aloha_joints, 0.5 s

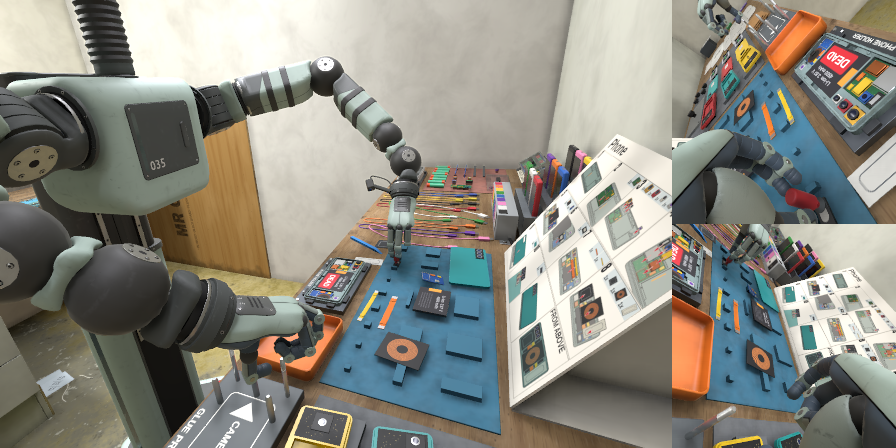R joints 139 56 3 120 -7 -2 -87, 461 -244 92, 15 14 -98, 69 69 20, 29, tips 13 11 91, 13 67 91, 6 37 62, -8 34 55. L joints 109 30 31 82 2 -38 -103, 529 159 40, 0 -1 -100, -5 100 -1, 20, tips 12 -23 105, 20 -55 105, 6 -55 105, -9 -34 55. Torso joints 719. Base. Camera 614 -508 381, -29 88 -38, 95 29 -6
[1.895, 0.525, 0.536, 1.423, 0.035, -0.665, -1.803, 0.25, 0.012, -0.023, 0.105, 0.020, -0.055, 0.105, 0.006, -0.055, 0.105, -0.009, -0.034, 0.055, 2.434, 0.980, 0.059, 2.087, -0.121, -0.041, -1.526, 0.35, 0.013, 0.011, 0.091, 0.013, 0.067, 0.091, 0.006, 0.037, 0.062, -0.008, 0.034, 0.055, 0.719, 0.000, 0.000, 0.000]

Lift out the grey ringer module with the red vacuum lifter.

[1.894, 0.526, 0.536, 1.423, 0.034, -0.665, -1.804, 0.06, 0.012, -0.031, 0.105, 0.020, -0.049, 0.105, 0.006, -0.048, 0.105, -0.009, -0.034, 0.055, 2.434, 0.980, 0.059, 2.087, -0.121, -0.041, -1.526, 0.36, 0.012, 0.010, 0.091, 0.013, 0.067, 0.091, 0.006, 0.037, 0.062, -0.008, 0.034, 0.055, 0.719, 0.000, 0.000, 0.000]
